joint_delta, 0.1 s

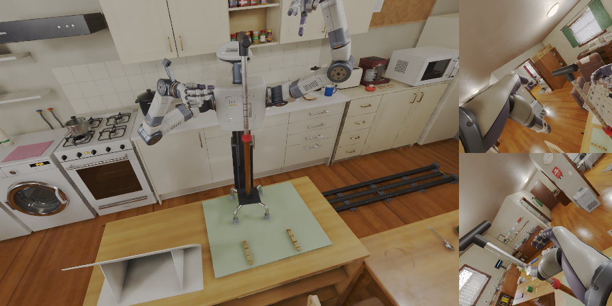R joints 67 50 -19 123 80 -56 108, 471 -116 666, 7 100 0, 100 -7 0, 45, tips 15 17 125, 24 77 125, 6 77 125, -10 40 66, -22 39 59. L joints 132 43 -48 81 95 -89 20, 425 190 851, 50 -36 -79, -64 47 -61, 93, tips 15 7 124, 24 -101 126, 6 -101 126, -10 -40 66, -21 -39 60. Torso joints 822. Base. Camera 1212 -19 927, -80 -5 -59, -1 100 -8

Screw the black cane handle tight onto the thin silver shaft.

done
